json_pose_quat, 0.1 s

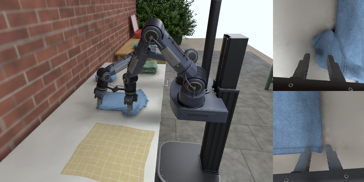R 643 126 840, 24 0 -97, 2 100 0, 30. L 423 174 842, 5 -2 -100, -6 -100 1, 35. Base. Camera 212 1088 1457, 16 -88 -46, -99 -17 -3
{"right": {"position": [0.643, 0.126, 0.840], "rotation": [0.123, 0.011, 0.992, 0.000], "gripper": 0.030}, "left": {"position": [0.423, 0.174, 0.842], "rotation": [0.007, 0.999, -0.029, 0.026], "gripper": 0.035}, "base": [0.000, 0.000, 0.000]}

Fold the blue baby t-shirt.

{"right": {"position": [0.643, 0.126, 0.834], "rotation": [0.122, 0.010, 0.992, -0.005]}, "left": {"position": [0.422, 0.174, 0.837], "rotation": [0.016, 0.999, -0.029, 0.026]}}
